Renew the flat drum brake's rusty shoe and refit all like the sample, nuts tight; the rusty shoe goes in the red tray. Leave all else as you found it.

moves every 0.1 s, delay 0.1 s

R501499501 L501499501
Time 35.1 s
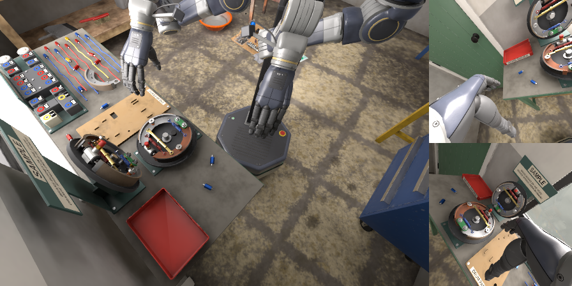C562 R452616368500600500466500406096t515488623i521606624m504606625r487607622l472604602e458617449 L534612332500600500534500594096t515512623i521394624m504394625r487393622l472396602e554613411

R501497501 L501497500
R501491501e500492500 L502491500e500492500
R502483500e500484500 L502483501e501484500
R502476500e499478499 L502477501e500478500
R502474501e498476499 L502475501e498476499
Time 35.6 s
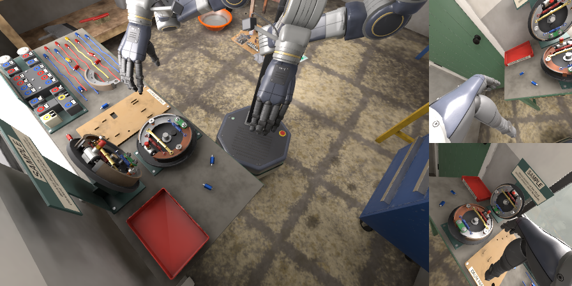C562 R452611368500600500466500406096t515488623i521606624m504606625r487607622l472604602e458613449 L534607332500600500534500594096t515512623i521394624m504394625r487393622l472396602e554609410

R501475501e498477499 L501476500e498477499
R501479500e500480500 L500479500e500480499
R501479500e501480500 L501479501e500480500
R501479501e501480500 L502479501e500479500
R502479501e501480500 L502479501e500480500
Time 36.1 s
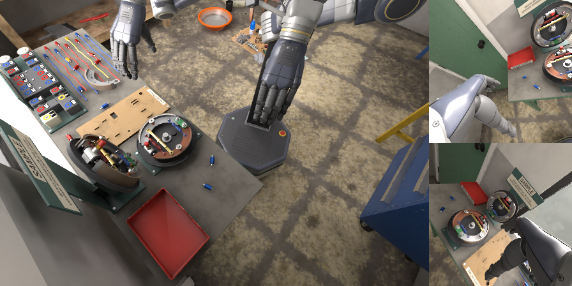C562 R452598368500600500466500406096t515488623i521606624m504606625r487607622l472604602e457601449 L534594332500600500534500594096t515512623i521394624m504394625r487393622l472396602e553597410

R502483501e503483501 L501483501e502483501
R501490501e503490502 L501491501e503489502
hold
hold
R502499500
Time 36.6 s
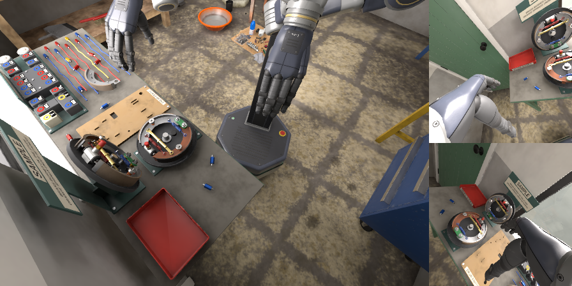C562 R452593368500600500466500406096t515488623i521606624m504606625r487607622l472604602e458594449 L534589332500600500535500594096t515512623i521394624m504394625r487393622l472396602e554590411

hold
L502499500
hold
L502498498
L503498495499500501500
L505498491498499501500e500505491
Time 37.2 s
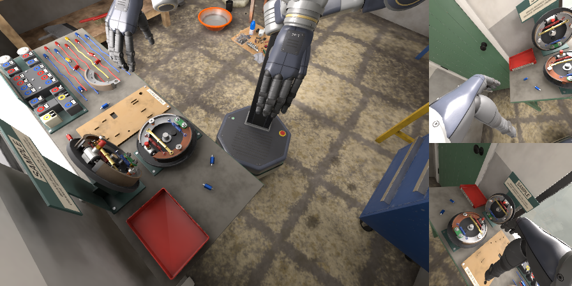C562 R452592368500600500466500406096t515488623i521606624m504606625r487607622l472604602e458594449 L534589332500600500534500594096t515512623i521394624m504394625r487393622l472396602e554590410

L506497487497499501500e500506486
L507496483496499502500e500506483
L509496480496499502500e501508480
L512496477495498501500e502509476
L514495474495498501500e502508474
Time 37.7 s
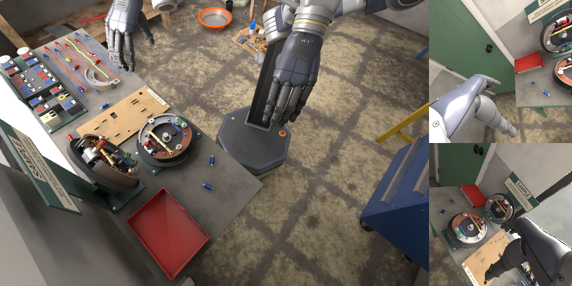C562 R452592368500600500466500406096t515488623i521606624m504606625r487607622l472604602e458594449 L538587322498600494532507594096t515512623i521394624m504394625r487393622l472396602e554594400

L516495472494498502500e505511471
L518495470493498501500e508512468
L521495468493499501500e510512467
L524495468493499500500e512512466
L527496468493499499500e516514465
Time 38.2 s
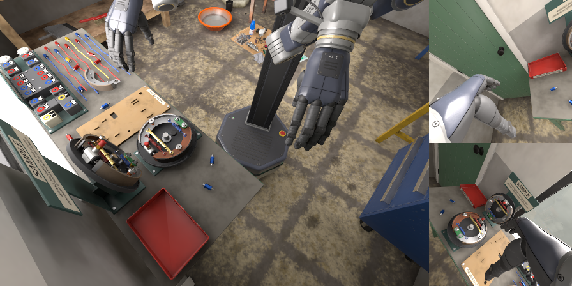C562 R452592368500600500466500406096t515488623i521606624m504606625r487607622l472604602e458594449 L546585307497599483530517594096t515512623i521394624m504394625r487393622l472396602e557599386

L529498468493499499500e520515465
L532499469493499499500e523515466
L534501471493499498500e527515468
L536502472494499497500e530515470
L538504474495500496500e534514472
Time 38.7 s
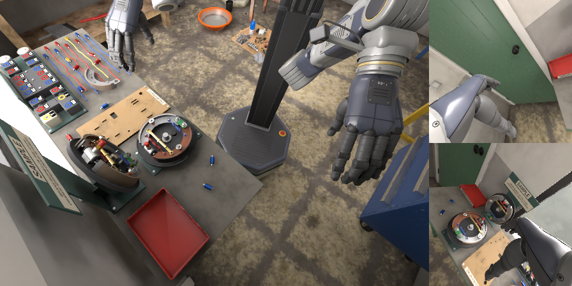C562 R452592368500600500466500406096t515488623i521606624m504606625r487607622l472604602e458594449 L562584289500596471529528592096t515512623i521394624m504394625r487393622l472396602e569607368

L540506477496500496500e536515476
L542509481496501496500e538515480
L542511484497501497500e539515485
L542513487498501497500e540514489
L542515490500501497500e540513493
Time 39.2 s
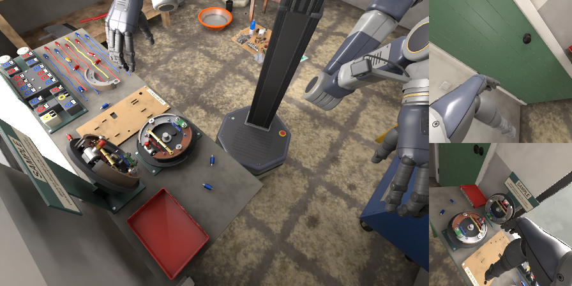C562 R452592368500600500466500406096t515488623i521606624m504606625r487607622l472604602e458594449 L583588277507593464532532589096t515512623i521394624m504394625r487393622l472396602e589615356

L541517494501501497500e540512497
L540518497501501498500e538512502
L539519500501501499500e536511506
L537519504502502500500e533510509
L535519507503502501500e530509512
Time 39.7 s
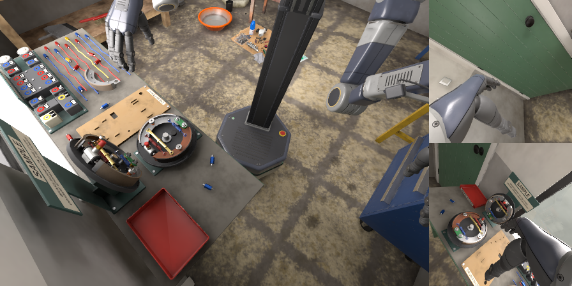C562 R452592368500600500466500406096t515488623i521606624m504606625r487607622l472604602e458594449 L605598274511593465535530589096t515512623i521394624m504394625r487393622l472396602e610621356

L533520509503501502500e527508514
L530519510503501502500e524508516
L526518512502501503500e520507517
L523516513502501504500e517506518
L520515513502501504500e514505517
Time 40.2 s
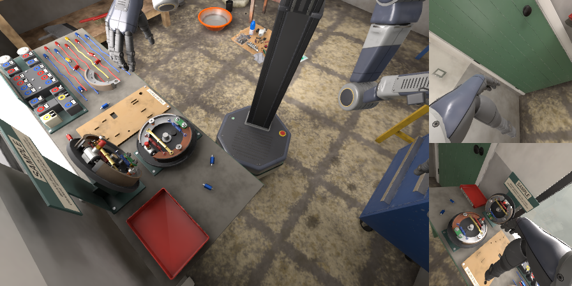C562 R452592368500600500466500406096t515488623i521606624m504606625r487607622l472604602e458594449 L621608279507595469537526589096t515512623i521394624m504394625r487393622l472396602e624626364

L518513513502500505500e511504516
L516512513502500505500e509504516
L513510513501500505500e507504515
L511508512501500505500e505503514
L509507511501500504500e504502512
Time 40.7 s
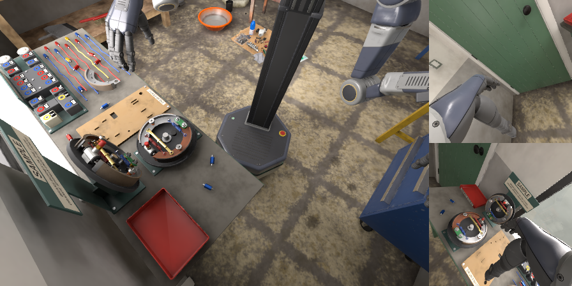C562 R452592368500600500466500406096t515488623i521606624m504606625r487607622l472604602e458594449 L630616286498596472535527590096t515512623i521394624m504394625r487393622l472396602e630629374

L507506509500500504500e502502510
L506504508500500504500e501502508
L505503507500500503500e501501506
L503502505500500502500e501501505
L502502504
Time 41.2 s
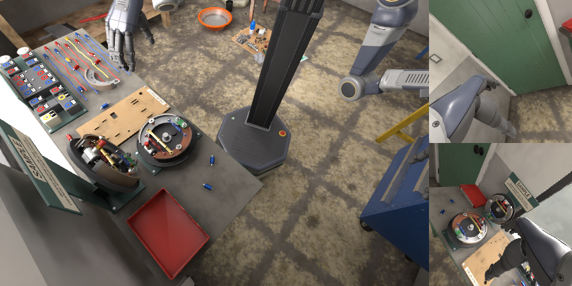C562 R452592368500600500466500406096t515488623i521606624m504606625r487607622l472604602e458594449 L633619291491596472533529590096t515512623i521394624m504394625r487393622l472396602e631630379

L502500502500500501500
hold
hold
L501500501
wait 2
L502500502
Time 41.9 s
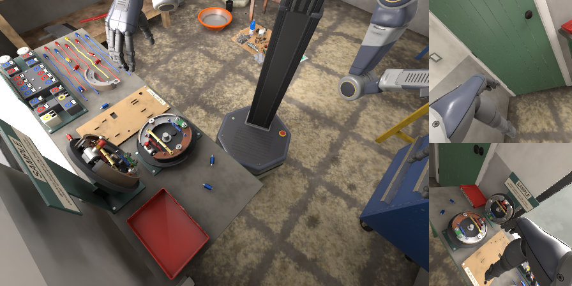C562 R452592368500600500466500406096t515488623i521606624m504606625r487607622l472604602e458594449 L634619291490596472533529590096t515512623i521394624m504394625r487393622l472396602e631630380

hold
hold
hold
B502501494
B509504480
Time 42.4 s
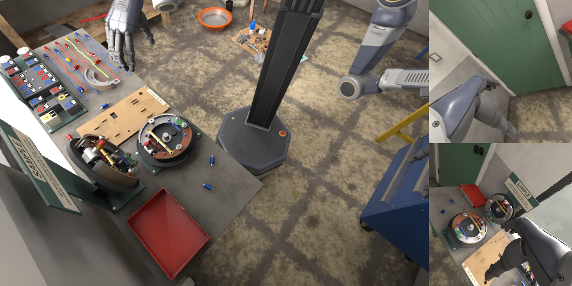C562 R452592368500600500466500406096t515488623i521606624m504606625r487607622l472604602e458594449 L634619292490596472533530590096t515512623i521394624m504394625r487393622l472396602e631630380

B517508463
B524511448
L500501497 B528512440
B529512440
B525510446
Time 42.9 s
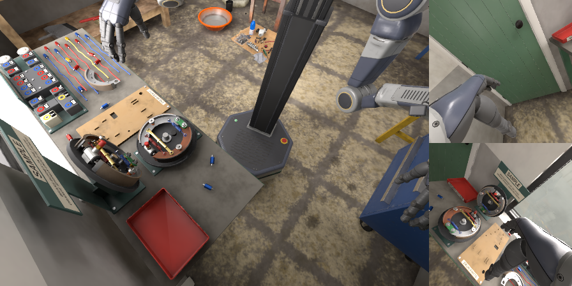C562 R445592377500600500452500412096t515488623i521606624m504606625r487607622l472604602e463594456 L613619274486596474546530584096t515512623i521394624m504394625r487393622l472396602e623630362

B519508458
B511504476
hold
hold
hold
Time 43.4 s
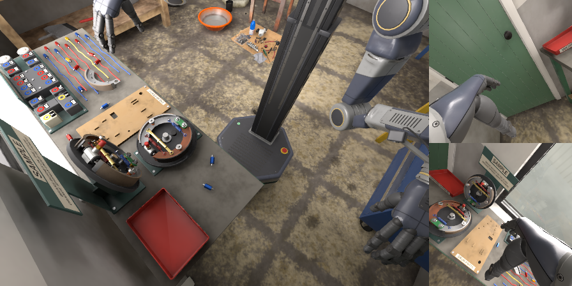C562 R439592384500600500441500419096t515488623i521606624m504606625r487607622l472604602e467594461 L592619261483596476556529577096t515512623i521394624m504394625r487393622l472396602e614630347

hold
hold
L500501499
hold
hold
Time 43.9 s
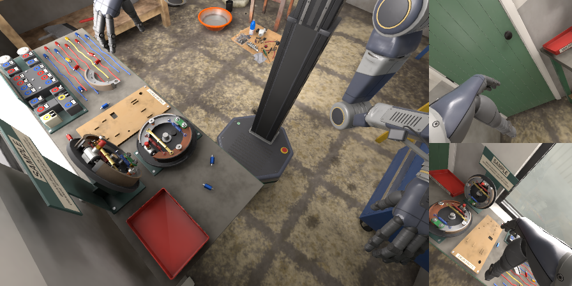C562 R439592384500600500441500419096t515488623i521606624m504606625r487607622l472604602e467594461 L593619261483596476556529577096t515512623i521394624m504394625r487393622l472396602e614630348

hold
hold
Rm500499500
Ri498500500m500488501r500494501l500499500
Ri496500500m500457488r500467498l502482507
Ri495500500m502442464r502438474l505451500
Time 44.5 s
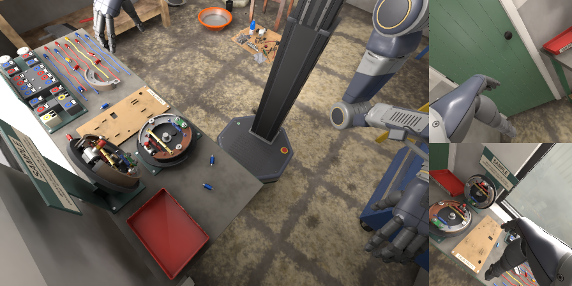C562 R439592384500600500441500419096t515488623i520606624m504599626r487603622l472603603e467594461 L593619262483596476556529577096t515512623i521394624m504394625r487393622l472396602e614630348

Rm502455454r502444453l507437475
Ri498500500m502479465r503468451l505455455
Rl503483458
Rm500498493r500499490l500499479
Rm500500495l501500496
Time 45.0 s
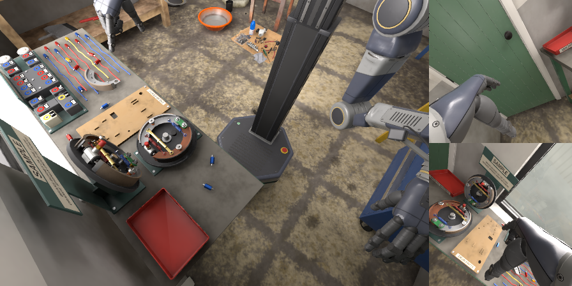C562 R439592384500600500441500419072t515488623i516605624m506544579r490540572l478538567e467594461 L593619262483596476556529577096t515512623i521394624m504394625r487393622l472396602e614630348

R504498498t500507501i499493501r500501496l501501497
R509494492t500512501i499489501
R514493487t500513501i500488501l500501498
R517495484t500511498i500487493
R518498483t500511492i500487487
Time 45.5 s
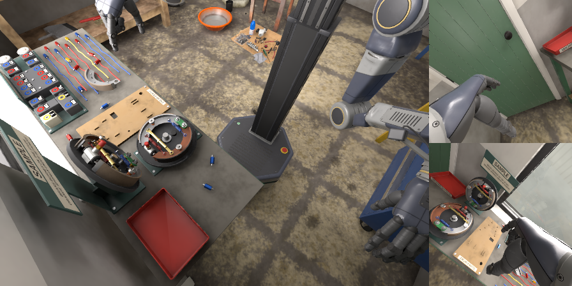C562 R443590380500600500441500419053t515500624i515593625m506544574r490540566l479539559e464592458 L593619262483596476556529577096t515512623i521394624m504394625r487393622l472396602e614630348

R519500483t501514483i501487483
R518500484i501490489
R518499483t501510490i502490495e490490490
R518499483t500510496i501490499e489483494
R519499483t501510499i501494500e488482493
